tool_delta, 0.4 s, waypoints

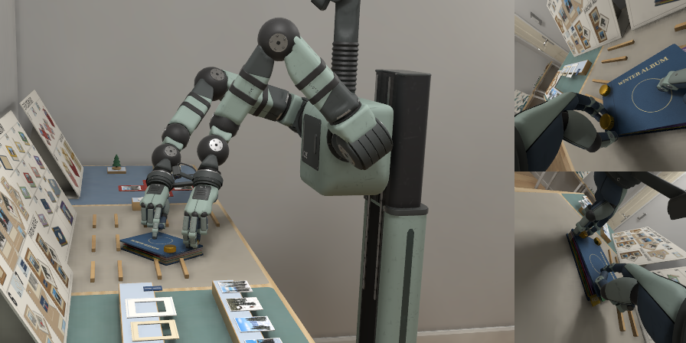R -213 455 1526, -3 98 -20, -13 -21 -97, 0, tips 28 66 79, 24 95 101, 5 34 54, -8 31 49. L -117 435 1429, 1 100 3, 19 -3 98, 28, tips 13 -19 104, 21 -59 105, 5 -60 105, -8 -34 55. Base. Camera 469, 1 19 98, 100 -3 0

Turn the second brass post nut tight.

R501498506503500500500t499501500i499498501m500500500r500500500 L500499501500500500505t499502500i499496500m500497500r500500501 B500500500
